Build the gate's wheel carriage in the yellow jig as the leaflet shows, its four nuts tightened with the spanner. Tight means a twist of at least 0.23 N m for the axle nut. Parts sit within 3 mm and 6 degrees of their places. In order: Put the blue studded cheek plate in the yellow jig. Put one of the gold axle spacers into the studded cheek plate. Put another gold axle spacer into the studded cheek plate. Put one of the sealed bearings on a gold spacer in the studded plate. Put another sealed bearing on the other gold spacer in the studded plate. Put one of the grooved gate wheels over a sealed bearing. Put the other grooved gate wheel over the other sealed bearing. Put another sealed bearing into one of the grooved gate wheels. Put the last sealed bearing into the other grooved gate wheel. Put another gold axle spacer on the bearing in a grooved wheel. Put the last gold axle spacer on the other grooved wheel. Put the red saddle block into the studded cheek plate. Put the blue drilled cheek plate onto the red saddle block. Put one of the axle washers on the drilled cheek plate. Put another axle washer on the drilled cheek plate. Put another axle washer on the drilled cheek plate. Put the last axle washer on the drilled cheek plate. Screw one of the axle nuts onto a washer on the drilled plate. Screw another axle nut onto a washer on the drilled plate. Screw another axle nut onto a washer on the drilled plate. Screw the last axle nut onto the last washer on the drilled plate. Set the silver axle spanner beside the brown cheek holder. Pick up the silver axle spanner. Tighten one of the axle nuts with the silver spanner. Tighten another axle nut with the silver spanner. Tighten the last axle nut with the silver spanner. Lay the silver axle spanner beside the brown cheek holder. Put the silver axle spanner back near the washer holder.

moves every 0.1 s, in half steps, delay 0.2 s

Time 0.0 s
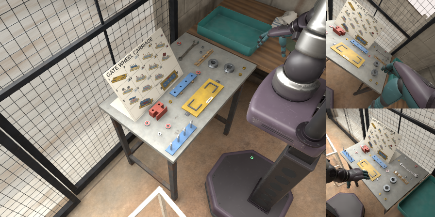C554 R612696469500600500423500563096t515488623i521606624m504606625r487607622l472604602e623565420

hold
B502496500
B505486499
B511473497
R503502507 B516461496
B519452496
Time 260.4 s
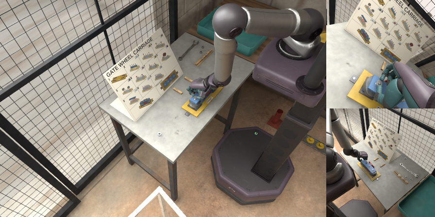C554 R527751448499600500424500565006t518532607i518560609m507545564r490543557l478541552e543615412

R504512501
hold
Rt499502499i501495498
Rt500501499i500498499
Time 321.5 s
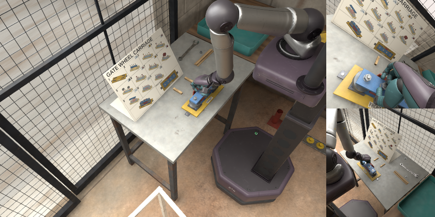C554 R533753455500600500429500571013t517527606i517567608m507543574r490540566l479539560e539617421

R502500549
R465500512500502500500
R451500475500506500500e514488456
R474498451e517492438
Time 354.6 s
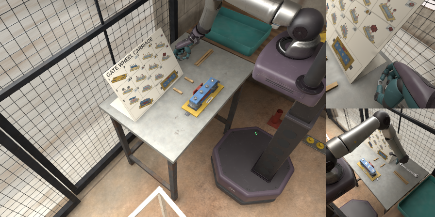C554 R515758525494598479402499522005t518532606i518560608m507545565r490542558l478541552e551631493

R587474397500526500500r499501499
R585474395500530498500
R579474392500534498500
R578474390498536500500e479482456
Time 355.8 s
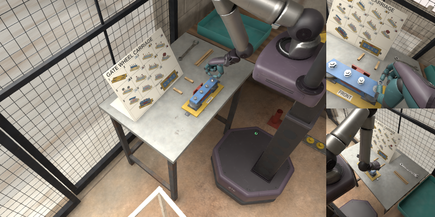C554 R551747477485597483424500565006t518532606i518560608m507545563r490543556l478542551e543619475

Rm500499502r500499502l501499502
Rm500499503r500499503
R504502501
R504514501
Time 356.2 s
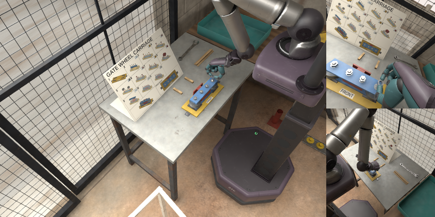C554 R552746477485597483425500566005t518532606i518561608m507545564r490543556l478541552e543619475

R506526503498498500500
R504528503
R504522501
R504516501
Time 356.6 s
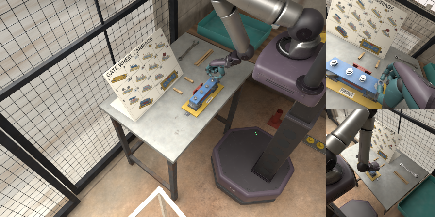C554 R552748477485597483425500566005t518532606i518561608m507544566r490542559l478541553e543622476

R502514498
R502510500
Rt500501500i500497499l500500501
R502500500i500499500l500500501
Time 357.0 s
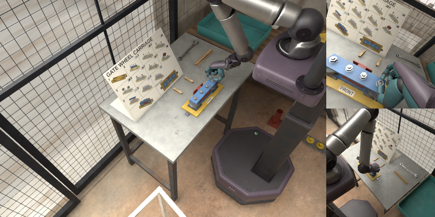C554 R552752477485597482424501565005t518532606i518561608m507544566r490542559l478541553e542626477

R502498500502500498500t500499500i500501500l500500499
R502500500510500491500t500497500i500503500l500500499
R500502498519500485500t500495501i500505500
R500502498526500478500
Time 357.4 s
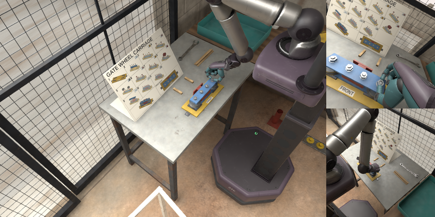C554 R552752477486597483424500565006t518532606i518561608m507544566r490542559l478540554e542626477

R497502495526500478500t499498500i499503500m500500502r500500501l501500501
R483500491519500483500m500499505r500500502l501499504
R472500487t500500499m500500506r500501503
R488498478r500501503l500500503
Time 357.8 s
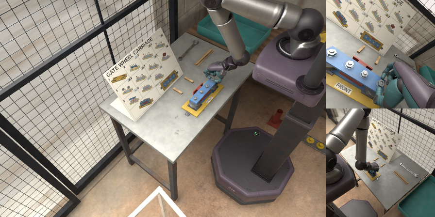C554 R552753477498600497424500565013t517527607i517566608m507544567r490542560l478540553e539624466

R516498476m500500503r500500502l500500502
R545500498r500500502
R552500529l500500502e501526533
R526500549r500499501l501500501e506510536
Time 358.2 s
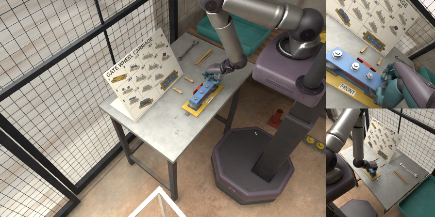C554 R551753474500600500424500565013t517527606i517567608m507544573r490542563l478540557e537622458

R498500546r500499501l501500501
R464500510500504502500
R452498471r500499501
R478498450500504500500
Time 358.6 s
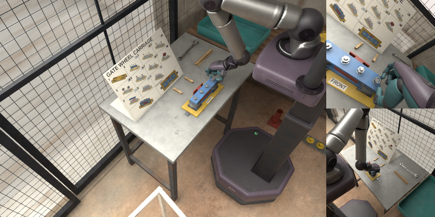C554 R554753480500600500424500565013t517527606i517567608m507543574r490541565l479539559e538624463

R506498454r500499501
R540500491t501501500
R552500527
R528498549
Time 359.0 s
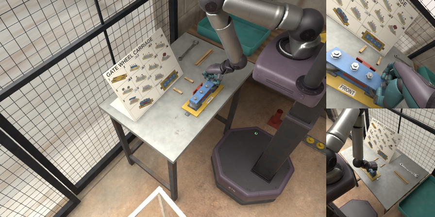C554 R551753474500600500426500567013t517527606i517567608m507543574r490540566l479539559e537622457

R500498547
R464498510500504500500
R452500471500506500500e496478455
R476500451e489492443
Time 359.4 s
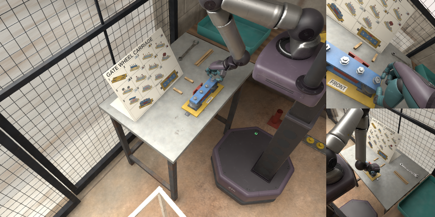C554 R554753480500600499426500567013t517527606i517567608m507543574r490540566l479539559e538624463

R506498454
R542500491
R554498528
R530498550
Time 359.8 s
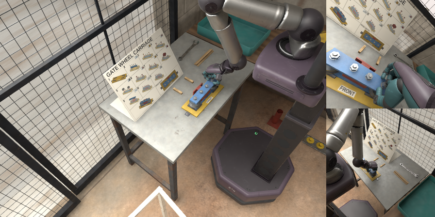C554 R551753474500600499428501569013t517527607i517567608m507543574r490540566l479539559e537622456

R500500547
R464500510500502502500
R452500473500504500500
R476498451500504500500
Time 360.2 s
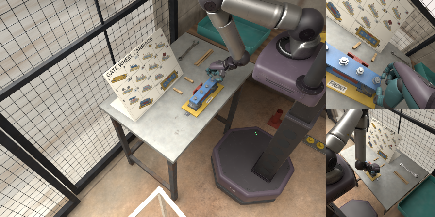C554 R554753480500600499428501569013t517527607i517567608m507543574r490540566l479539559e537624461

R504498454
R540500489
R554500526e498528524
R530498548e504512533
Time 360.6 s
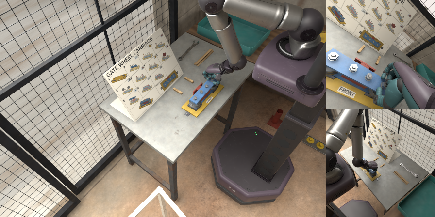C554 R551753474500600499429501570013t517527607i517567608m507543574r490540566l479539559e537622456

R502498545500502500500e506494523
R463498512500504500500
R451500475500506500500
R474500451
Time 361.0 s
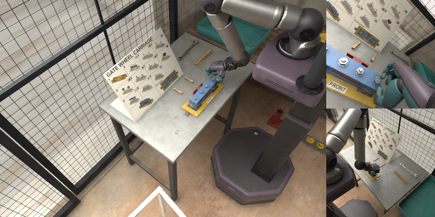C554 R554753480500600499429500571013t517527607i517567608m507543574r490540566l479539559e537624460

R504498454
R541500487
R555500524
R530498548
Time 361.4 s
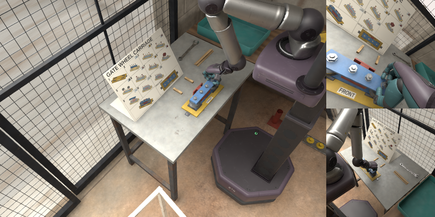C554 R551753474500600499431501572013t517527607i517567608m507543574r490540566l479539559e536622454

R504498547
R465498512500502502500
R451500475502506500500
R474500453
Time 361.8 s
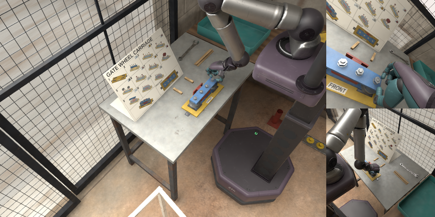C554 R554753480500600499431501572013t517527607i517567608m507543574r490540566l479539559e537624460

R502498454
R541500487e493520493
R555500524e499528530
R532498548e505512541
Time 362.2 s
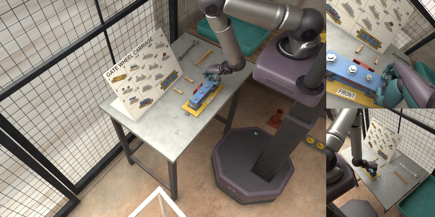C554 R551753474500600500433500574013t517527607i517567608m507543574r490540566l479539559e536622453

R504500547e507494532
R465498514500502502500e503480492
R451498477500504500500
R472498453500504500500
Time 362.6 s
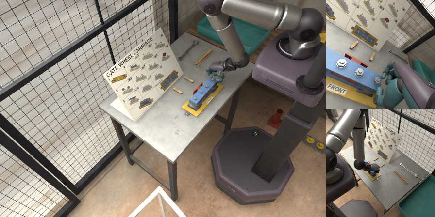C554 R555753480500600500433500574013t517527607i517567608m507543574r490540566l479539559e536624458

R500498453
R539500484
R557500522
R535500547
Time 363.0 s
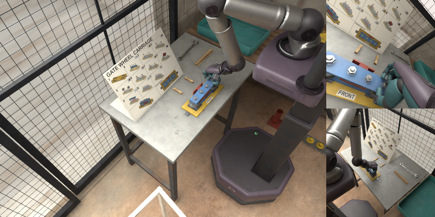C554 R550753474500600500434500575013t517527607i517567608m507543574r490540566l479539559e536622451

R506500548
R465498514500504500500
R449498477500506500500
R472500453
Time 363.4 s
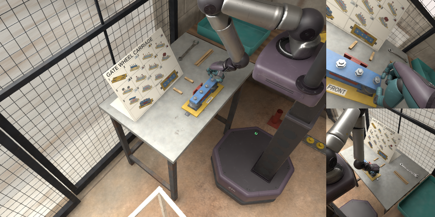C554 R555754480500600500434500576013t517527607i517567608m507543574r490540566l479539559e536624457

R500498453
R539500486e493520491
R555498522
R535500545
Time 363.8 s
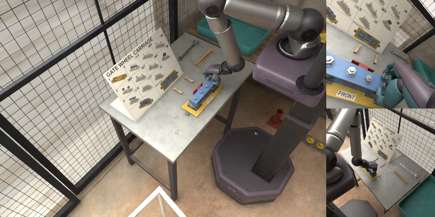C554 R551754474500600500436500577013t517527607i517567608m507543574r490540566l479539559e536622451

R512500549
R490498535
hold
hold
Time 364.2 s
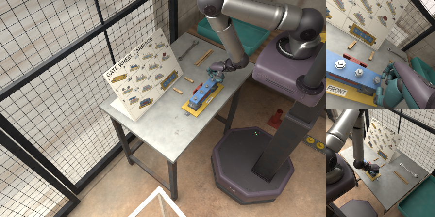C554 R555754480500600500436500577013t517527607i517567608m507543574r490540566l479539559e536624456

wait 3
R502500500
R502502500
hold
hold
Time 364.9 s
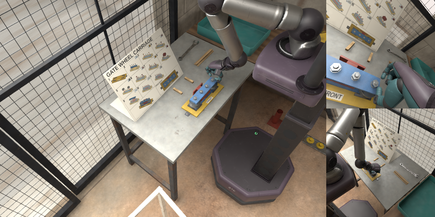C554 R554753482500600500436500577013t517527607i517567608m507543574r490540566l479539559e537623457

hold
R479498480500502500500
R460498463500506500500
R472498449
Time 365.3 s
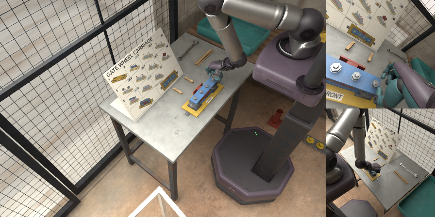C554 R554754482500600500436500577013t517527607i517567608m507543574r490540566l479539559e537624457

R498498451
R537500484
R557500520
R537500545e501516541
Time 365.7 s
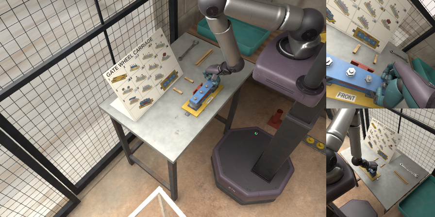C554 R550754474500600500438500579013t517527607i517567608m507543574r490540566l479539559e536622450

R506500548e507502532
R467498517500502502500e503482492
R448498481500504500500e502474462
R469498456500504500500e497482447
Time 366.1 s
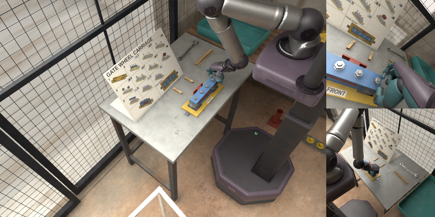C554 R555754480500600500438500579013t517527607i517567608m507543574r490540566l479539559e536624455

R496498453e497502459
R536500482500502500500e495518493
R558500518e497528530
R539500543e500516545
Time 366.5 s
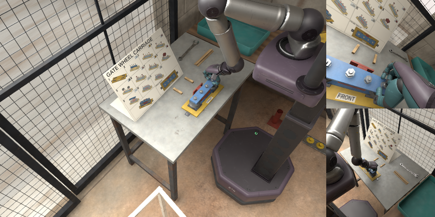C554 R550754474500600500440500580013t517527607i517567608m507543574r490540566l479539559e536622449

R508500548e506502536
R466500519500502500500
R448498483500506500500
R467498456
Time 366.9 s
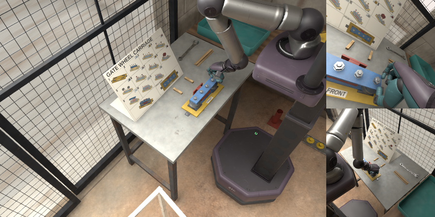C554 R555754479500600499440500580013t517527606i517567608m507543574r490540566l479539559e536624454

R496498453
R536500482
R558500516
R539498543
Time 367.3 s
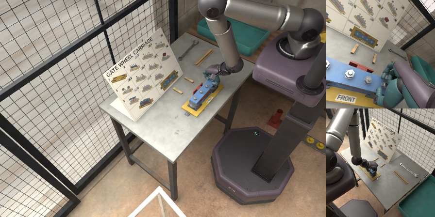C554 R550754474500600500442500582013t517527607i517567607m507543574r490540566l479539559e536621448

R510500546
R469498517
R448498483
R467498456
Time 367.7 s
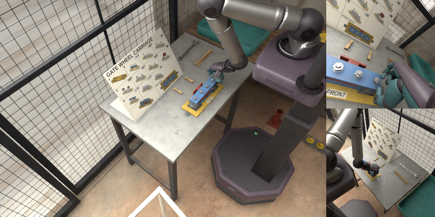C554 R555754480500600499442501582013t517527607i517567608m507543574r490540566l479539559e536624453

R498498453e496502453
R538500480e494520485
R559500512
R551498525
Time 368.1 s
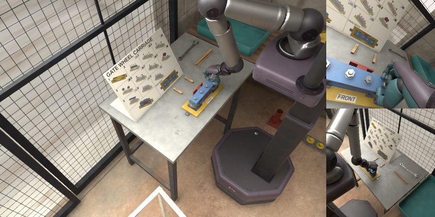C554 R550754475500600499442501582013t517527607i517567607m507543574r490540566l479539559e536621447

hold
R534498514
hold
Ri498498501
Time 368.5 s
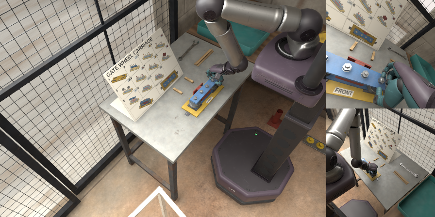C554 R554754475499600499441500581013t517527607i519568607m507543574r490540566l479539559e535625450

Ri498497501
R519498507
R505498505
R499496504i497497500
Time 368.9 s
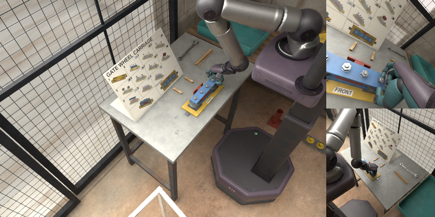C554 R554754475498600499441500581013t517527606i519568608m507543574r490540566l479539559e535625451

R497492504
R499480504
R501464506i497499499
R499462504i498499499
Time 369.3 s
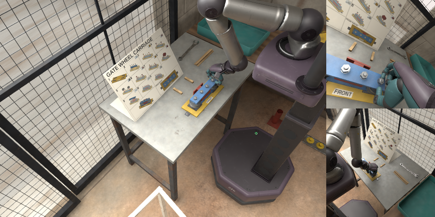C554 R554753476499600498442501582012t517528606i518566609m507543574r490540566l479539559e536623451

R500474502i499501500
Ri500501500
hold
hold
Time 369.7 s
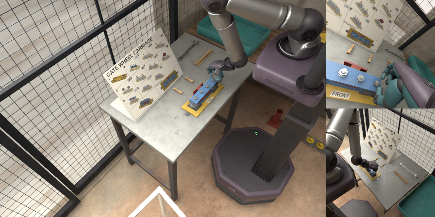C554 R554748477500600499442501582012t517528606i517566608m507543574r490540566l479539559e537617449

R493502527500496500500t500498500i500502500
R485504554500494500500
R475504587500490502500
R470504604500488502500
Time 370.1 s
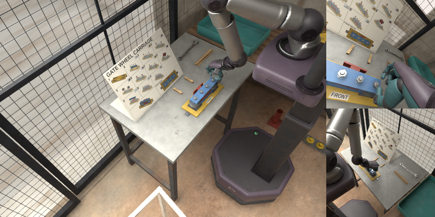C554 R553748479500600500441501581014t517527606i517567608m507543574r490540566l479539559e538616450

R468504616502488500500
R465504620502488500500e525496579
R465504620502486500500e529498580
R465506620500486500500e532500583
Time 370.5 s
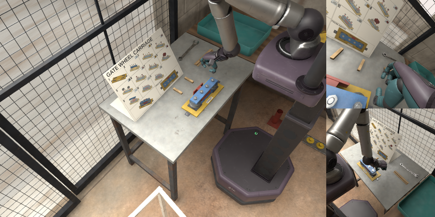C554 R547749496500600500436500577015t517526606i517568608m507543574r490540566l479539559e540615463

R465506622500486500500e536502583
R465504622500486502500e541506582
R465504622500486502500e545508583
R465504620502486500500e551512584
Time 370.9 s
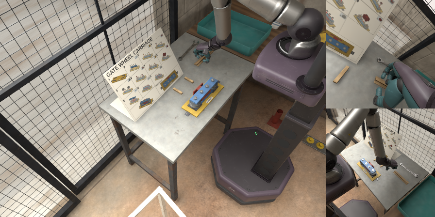C554 R540751517500600500430501571015t517526606i517568608m507543574r490540566l479539559e546615477

R465506620502488500500e555516584
R466506618502488500500e560522585
R466506618500488502500e568526587
R466510614500486502500
